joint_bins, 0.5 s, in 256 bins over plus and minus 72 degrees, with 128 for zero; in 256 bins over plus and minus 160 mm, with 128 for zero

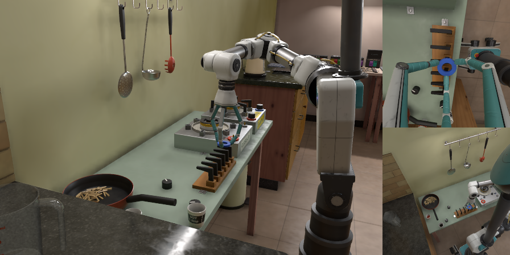R joints 119 53 -108 125 -79 82 100, 391 -151 909, 1 0 -100, -86 51 0, 43, tips 0 -26 198, 25 15 199, -25 15 199. Torso joints 264. Camera 142 1017 1357, 29 -90 -31, -95 -31 1

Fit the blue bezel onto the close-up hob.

133 163 126 126 123 142 106 42 128 128 128 126 128 127 128 128 128 127
